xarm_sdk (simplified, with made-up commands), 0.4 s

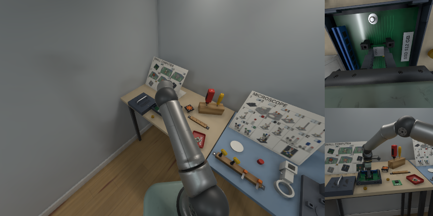R 706 47 31, 0 0 -100, -67 74 0, 25. Head -5 46. Camera 13 143 740, 69 -6 -72, -8 -100 0
arm.set_servo_cartesian([706.5, 47.0, 31.4, -179.9, 0.0, -137.8])
arm.set_gripper_position(191)
head.move(-4.6, 45.9)

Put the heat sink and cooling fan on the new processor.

arm.set_servo_cartesian([706.4, 47.0, 35.8, -180.0, 0.0, -137.8])
arm.set_gripper_position(361)
